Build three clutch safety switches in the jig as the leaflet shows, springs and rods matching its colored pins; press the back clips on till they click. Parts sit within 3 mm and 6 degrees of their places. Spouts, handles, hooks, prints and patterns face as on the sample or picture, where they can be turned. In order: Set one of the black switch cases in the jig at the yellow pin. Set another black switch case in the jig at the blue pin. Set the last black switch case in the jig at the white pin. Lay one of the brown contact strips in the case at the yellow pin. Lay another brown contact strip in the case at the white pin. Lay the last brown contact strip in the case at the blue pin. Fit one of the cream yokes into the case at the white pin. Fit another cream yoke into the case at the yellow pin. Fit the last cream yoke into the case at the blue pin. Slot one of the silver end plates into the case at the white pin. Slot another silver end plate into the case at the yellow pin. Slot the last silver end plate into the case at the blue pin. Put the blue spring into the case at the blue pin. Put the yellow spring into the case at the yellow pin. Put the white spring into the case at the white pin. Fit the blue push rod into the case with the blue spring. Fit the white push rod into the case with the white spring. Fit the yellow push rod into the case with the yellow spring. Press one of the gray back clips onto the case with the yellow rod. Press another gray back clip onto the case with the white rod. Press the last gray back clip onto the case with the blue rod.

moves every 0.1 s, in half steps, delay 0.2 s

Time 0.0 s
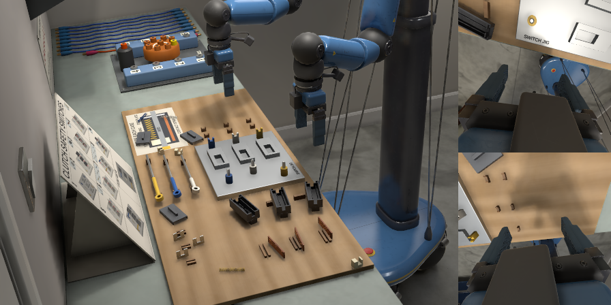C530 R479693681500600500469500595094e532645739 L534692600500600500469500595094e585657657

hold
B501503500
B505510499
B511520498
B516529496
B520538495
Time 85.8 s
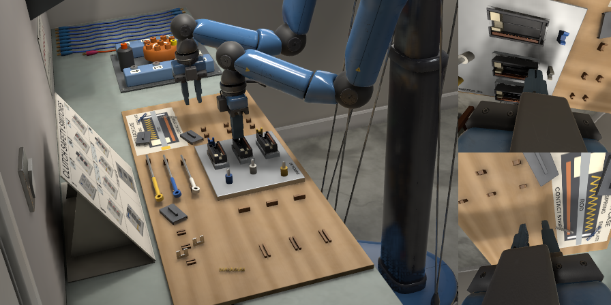C530 R455700677500600500403500478027e530662692 L488704626500600499475501597001e561662600

hold
L501500502498500501511
hold
hold
hold
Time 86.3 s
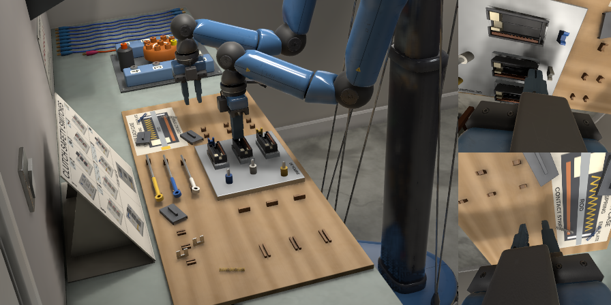C530 R455700677500600500403500478027e530662692 L488705626500600498475502597003e561662600

hold
hold
hold
L502498499
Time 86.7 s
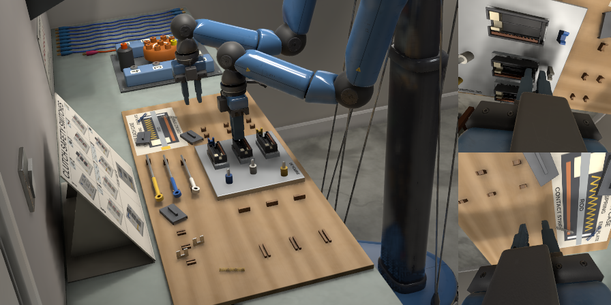C530 R455700677500600500403500478027e530662692 L488705626500600498475502597012e561662600

L501494497
L500490496
L495484484
L491480461502498499500
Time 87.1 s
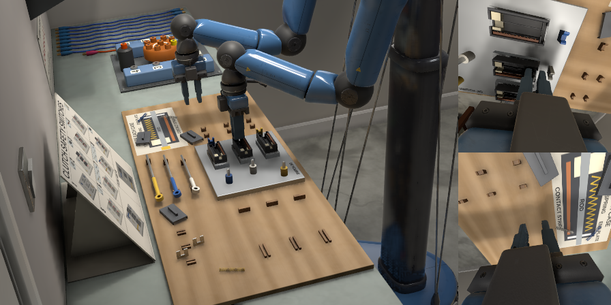C530 R455700677500600500403500478027e530662692 L488703626500600498475502597012e561662600

L482482431502494499500
L476488402500494500500
L471494382500494500500
L468496372500494500500
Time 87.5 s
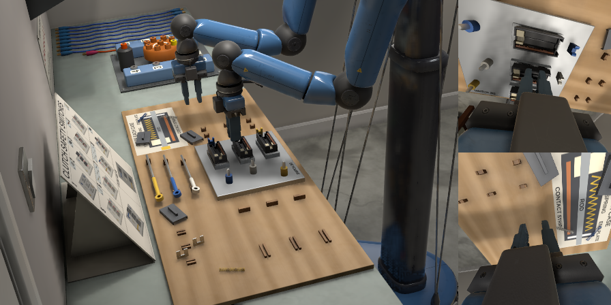C530 R455700677500600500403500478027e530662692 L484700612500600499472501596012e559662597

L469498370498492501500
L469500370498492501500
L469500370500494500500
L468500368500494500500
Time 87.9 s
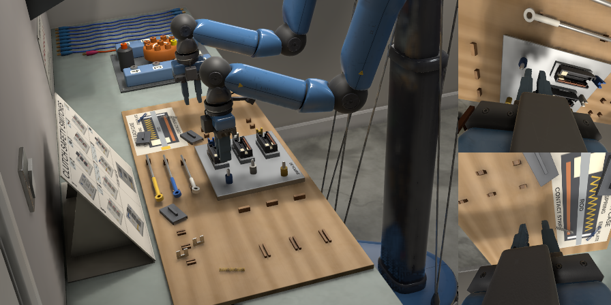C530 R455700677500600500403500478027e530662692 L477700583500600500466500594012e554661590

L466500369498492501500
L466500369498492501500
L468500372498494501500
L470500376498494501500
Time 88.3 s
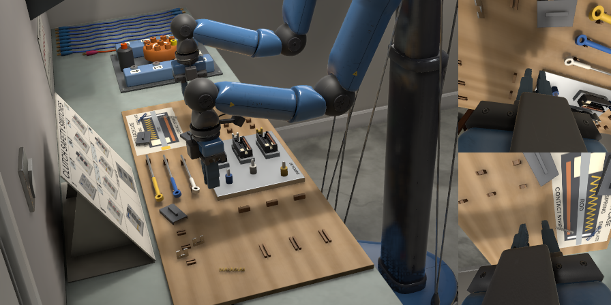C530 R455700677500600500403500478027e530662692 L470700554500600500461500592012e544656580

L473508393498494501500
L478518417500494500500
L485528448
L493534476
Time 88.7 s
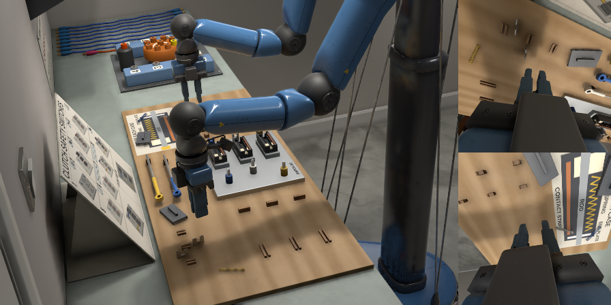C530 R455700677500600500403500478027e530662692 L464702531501600501457500590012e534648568

L496530493
L499520498
L500510500
L501504502
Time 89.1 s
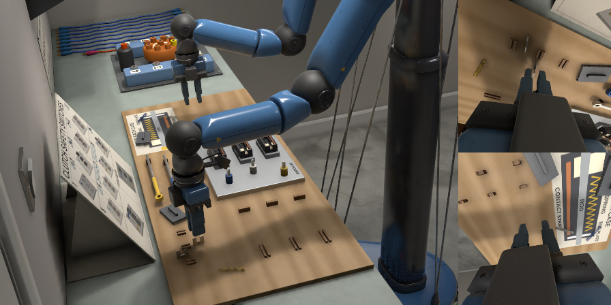C530 R455700677500600500403500478027e530662692 L463708527500600500457500590012e533646566

hold
hold
hold
L500502500
L500506500
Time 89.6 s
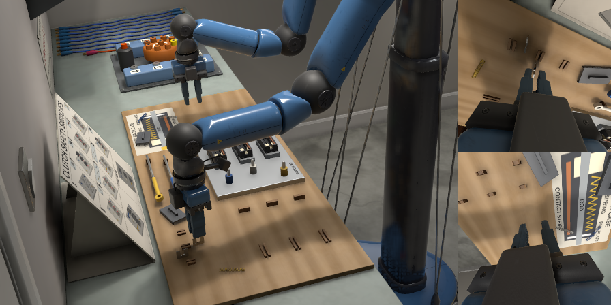C530 R455700677500600500403500478027e530662692 L463709528500600500457500590012e533647566

L500512500
L500516500
L500512500
L500508500500498500488
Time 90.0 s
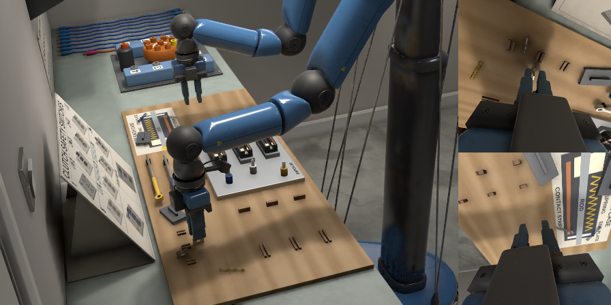C530 R455700677500600500403500478027e530662692 L463711528500600500457500590012e533646566

hold
hold
hold
hold
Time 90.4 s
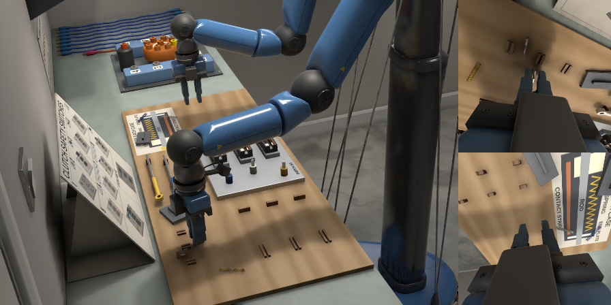C530 R455700677500600500403500478027e530662692 L463713528500600500456500590002e533646566

hold
hold
hold
L500496500
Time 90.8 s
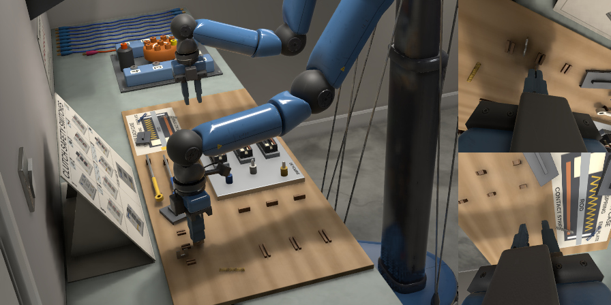C530 R455700677500600500403500478027e530662692 L463713528500600500456500590001e533646566

L500490500
L500482500
L503468501
L503454501
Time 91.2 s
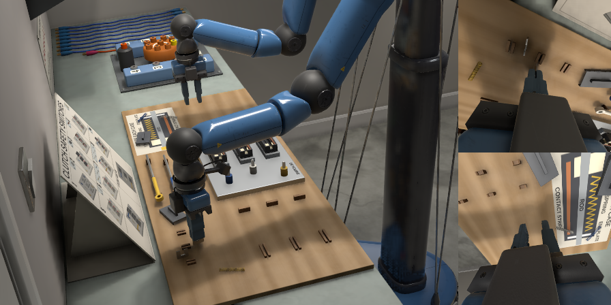C530 R455700677500600500403500478027e530662692 L463711528500600500456500590001e533646566

L503444505
L507442515500502500500
L515452537
L524466563500504500500
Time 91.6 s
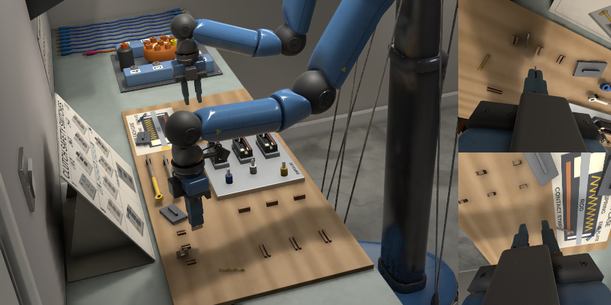C530 R455700677500600500403500478027e530662692 L464699529500600500457500590001e534648567

L536482591500506500500
L544494609500506500500
L548500618500506500500
L550502622501506502500
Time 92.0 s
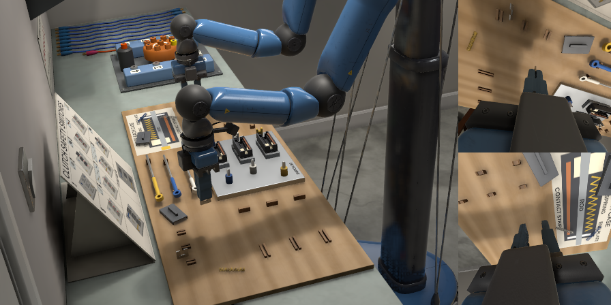C530 R455700677500600500403500478027e530662692 L471694547499600500460500592001e543655577

L550502622500506504500
L550502622500506507500
L547502621500506507500
L547502621503506505500
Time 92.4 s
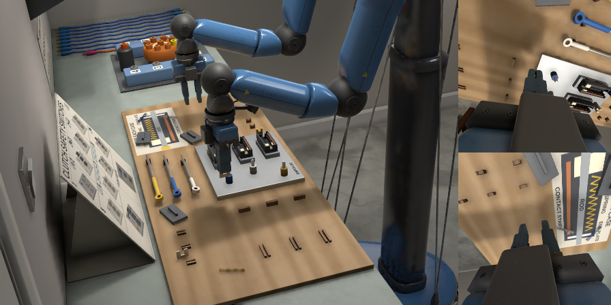C530 R455700677500600500403500478027e530662692 L482694574496600499464500593001e559662589

L548500623504508502500
L548500623504508502500
L548502623503506501500
L549504620504506500500
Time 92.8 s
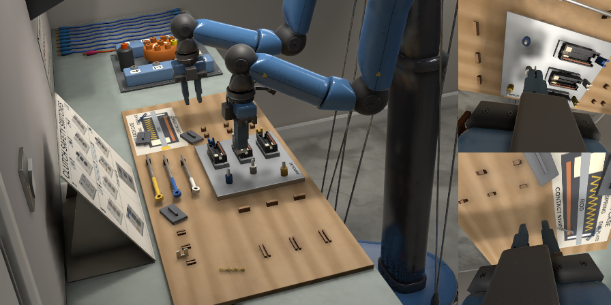C530 R455700677500600500403500478027e530662692 L494694604492600500470498595001e571664594

L543506612503506498500
L537510597502506496500
L527518572500504493500
L516522546499502491500
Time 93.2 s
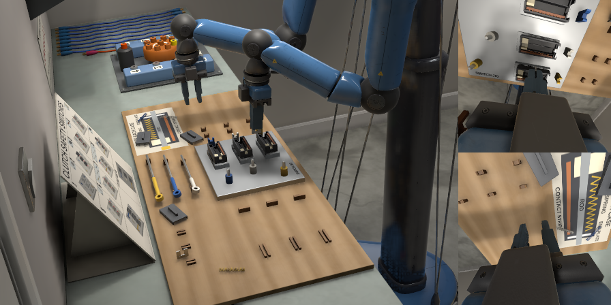C530 R455699677500600500403500478027e530662692 L502695624494600501474497596001e575664595

L507520524500500493500
L502514508500500496500
L500506500
hold
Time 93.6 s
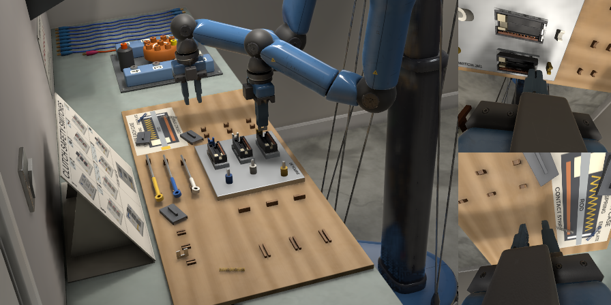C530 R455700677500600500403500478027e530662692 L505699631499600500474500597001e574664596

hold
hold
L500502500
L500504500499500498500
L500506500
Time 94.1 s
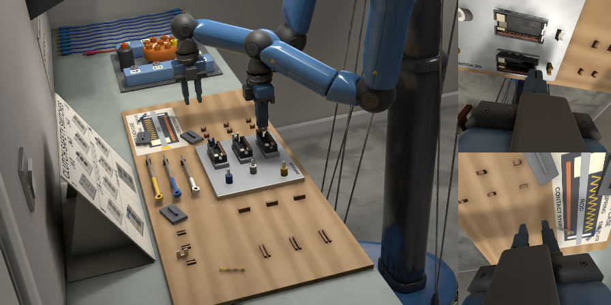C530 R455700677500600500403500478027e530662692 L505700630499600500474500597001e574664596

L498506501
L498508501
L500508500
L500508500
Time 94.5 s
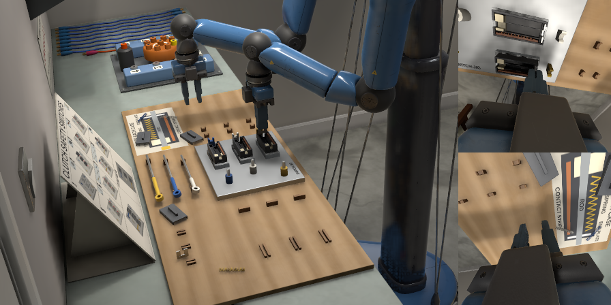C530 R455700677500600500403500478027e530662692 L504701631500600500474500597001e573664596

L500508500
L501508502497500499500
L501508502
L500508500
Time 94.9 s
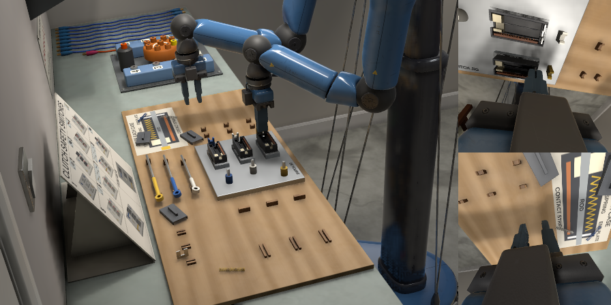C530 R455700677500600500403500478027e530662692 L505703631500600499474501597001e574664596

hold
L502504499
hold
L500500500
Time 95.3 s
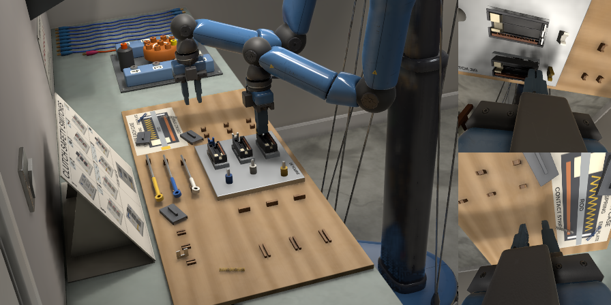C530 R455700677500600500403500478027e530662692 L505705631500600499474501597001e574664596

hold
hold
L500500500500500500511
hold
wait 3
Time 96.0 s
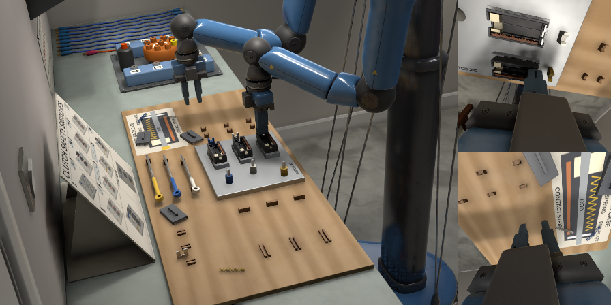C530 R455700677500600500403500478027e530662692 L504705631500600499474501597012e574664596

hold
hold
L500498500
L499494498
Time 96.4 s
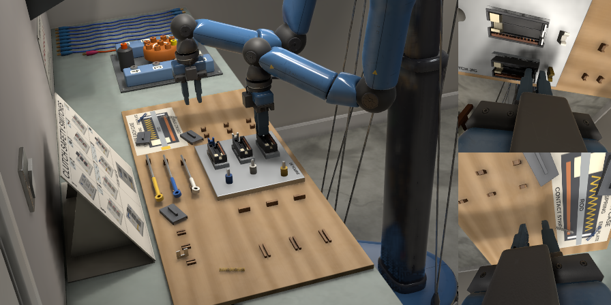C530 R455700677500600500403500478027e530662692 L504705631500600499474501597012e574664596

L499488498
L495484487
L487480466500498500500
L473482439
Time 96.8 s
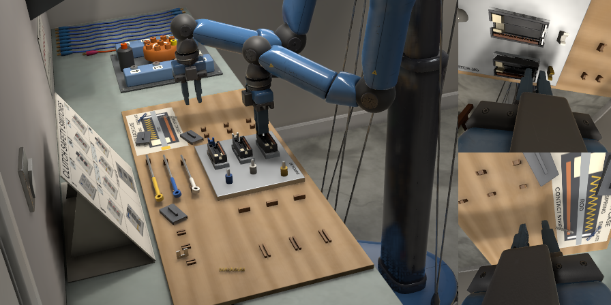C530 R455700677500600500403500478027e530662692 L503702628500600499474501597012e573664596

L462488413501498502500
L454494397501496502500
L451498387
L451500383497496499500
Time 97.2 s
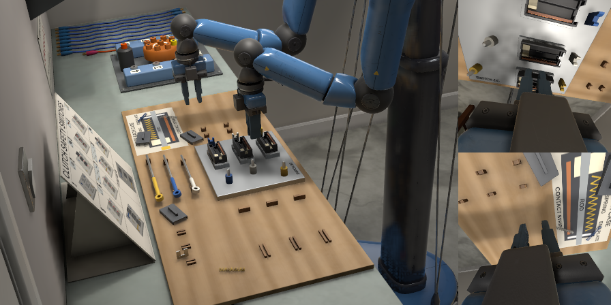C530 R455700677500600500403500478027e530662692 L496700612500600500472500596012e571664595

L448498382497496499500
L448500382
L448500382500496500500
L450500381
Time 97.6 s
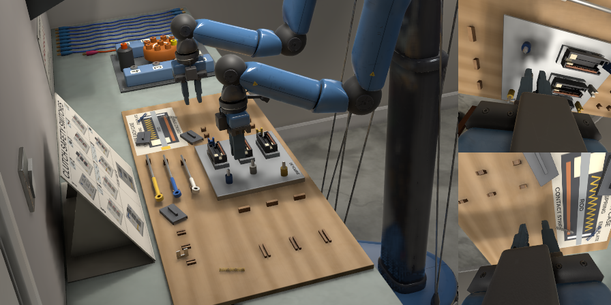C530 R455700677500600500403500478027e530662692 L485700586500600499470501595012e561663591

L450500381498496501500
L449500384498496501500
L449498384
L448498382498498501500
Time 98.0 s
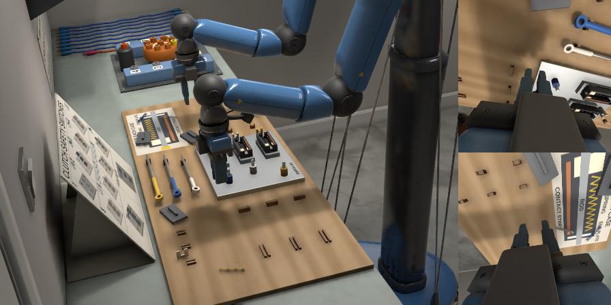C530 R455700677500600500403500478027e530662692 L472700557500600500467500594012e548658583

L446498383498496501500
L448500386498496501500
L450502390500496500500
L458510406
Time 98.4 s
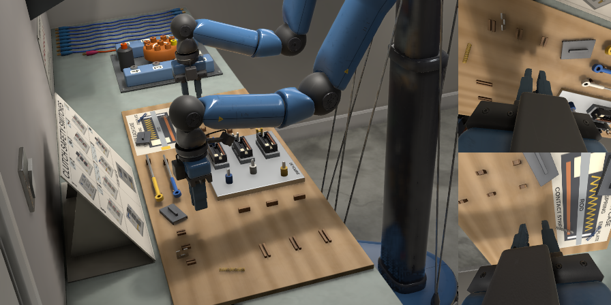C530 R455700677500600500403500478027e530662692 L462700534501600500465500594012e533648569

L470518430499498503500
L482528457
L489532481
L495530496
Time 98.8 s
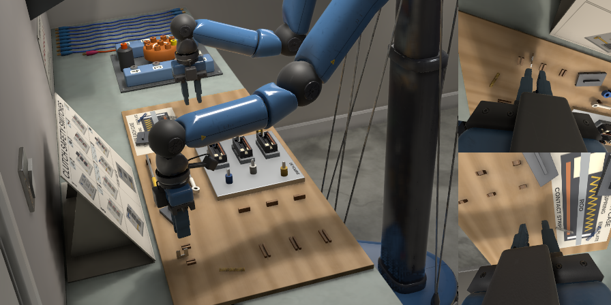C530 R455700677500600500403500478027e530662692 L455704518500600501463500593012e524636559

L498520501
L498510501
L500504500
hold
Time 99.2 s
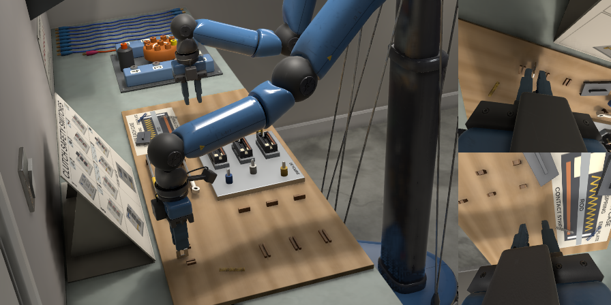C530 R455700677500600500403500478027e530662692 L455709517500600500463500593012e522634558

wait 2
L501502502
L500506500
L500512500
L500514500
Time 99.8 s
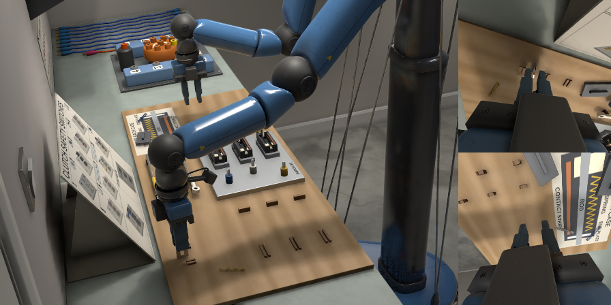C530 R455700677500600500403500478027e530662692 L455710517500600500463500593012e522634558

L501512502
L500508500500502500488
hold
hold
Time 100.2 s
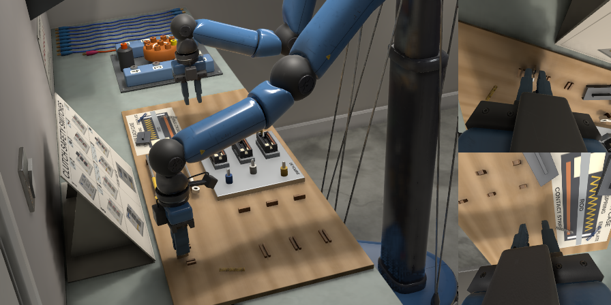C530 R455700677500600500403500478027e530662692 L455712517500600500464500593012e521633557

hold
hold
hold
R500498500500500500493
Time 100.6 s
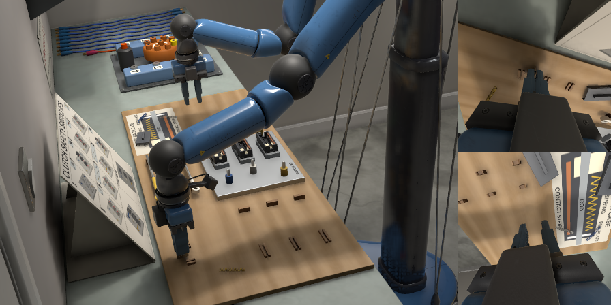C530 R455700677500600500403500478027e530662692 L455713517500600500464500593002e521633557

R500492500
R497488502 L500496500
R484488505500506500500 L500490500
R467490511500514500500 L501482502
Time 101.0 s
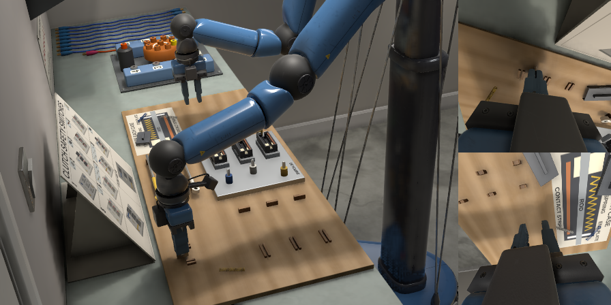C530 R455698677500600500403500478020e530662692 L455712517500600500464500593001e521633557

R441502519500522500500 L502474515
R420516527500530500500 L505466532
R405528531500536500500 L509466562
R397534534500538500500 L512470591500502500500
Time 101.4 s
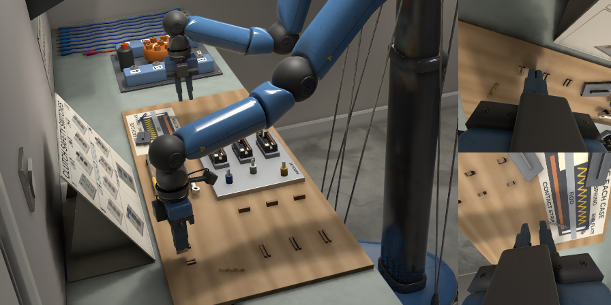C530 R445698680501600500400501490020e519658692 L455708519500600500464500593001e524637560

R398536533501538502500 L517478614499504498500
R405536531501536502500 L520484628499504498500
R423534527499530503500 L522488634502504499500
R444530520499522503500 L520488635502504499500
